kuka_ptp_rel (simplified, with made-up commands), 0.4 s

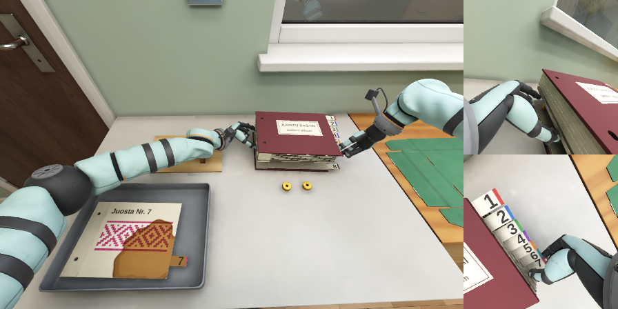R joints 82 79 -69 74 148 -95 118, 587 -334 56, -15 86 -48, 9 -47 -88, 7, tips 13 26 105, 13 53 105, 5 37 63. L joints 84 33 -73 74 43 -14 112, 672 -96 38, -3 -89 -45, -100 4 -1, 48, tips 12 2 104, 13 -81 105, 5 -37 62. Torso joints 111. Base. Head -2 31. Camera 249 -5 454, 64 -2 -77, -3 -100 1

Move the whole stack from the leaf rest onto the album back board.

R: PTP_REL {A1 0.76, A2 0.61, A3 0.07, A4 0.47, A5 0.67, A6 -0.98, A7 0.87}
R: GRIP(4.6)
L: PTP_REL {A1 0.76, A2 0.61, A3 0.09, A4 1.04, A5 0.85, A6 -1.00, A7 0.43}
L: GRIP(49.4)
L: SET_thumb({thumb_x 1.3, thumb_y 0.1, thumb_z -0.3})
